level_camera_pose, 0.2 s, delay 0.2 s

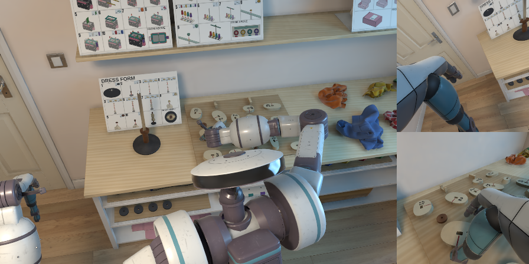R 74 1301 1213, -38 82 42, 73 -2 68, 58, tips 22 4 153, 22 112 155, 9 55 93. L -581 1045 634, 0 100 0, 38 0 -92, 119, tips 22 14 152, 30 -130 154, 6 -130 154. Base. Camera 2150, 1 73 68, 100 -1 0
R518825553462582542573498568058t500500500i500500500m500500500 L355761408500600500538500408119t500500500i500500500m500500500 B500500500

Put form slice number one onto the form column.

R518830555462582542572499569050t500506500i500494500
